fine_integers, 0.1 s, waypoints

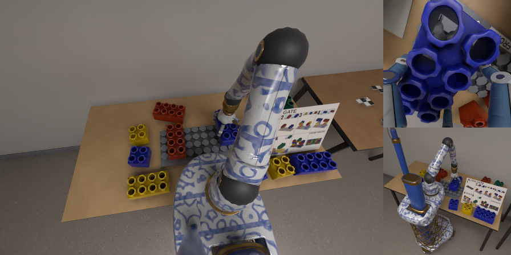R 411 -99 122, 1 -1 -100, 0 100 -1, 119, tips 0 -80 145, 49 34 147, -54 33 148. Base. Head -8 60. Camera 6 142 859, 50 -7 -87, -14 -99 0
41140,-9907,12209,13,31276,-196,11902,0,-8002,14512,4907,3353,14688,-5371,3309,14772,0,0,0,-1410,10460

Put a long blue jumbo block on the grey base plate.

39104,-10022,9009,-1,31396,-137,10370,50,-6051,14979,4065,1416,14640,-5173,2007,14872,33,-1,-3,-1484,10436
